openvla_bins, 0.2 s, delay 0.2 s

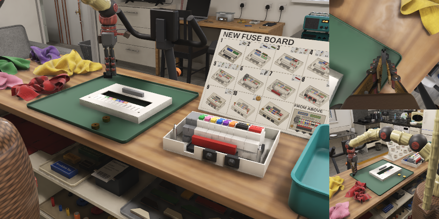R -241 -177 1445, 0 91 41, 4 -41 91, 11. Base. Camera 480, 0 -91 -42

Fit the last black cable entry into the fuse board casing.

132 113 111 129 141 134 1 128 128 128
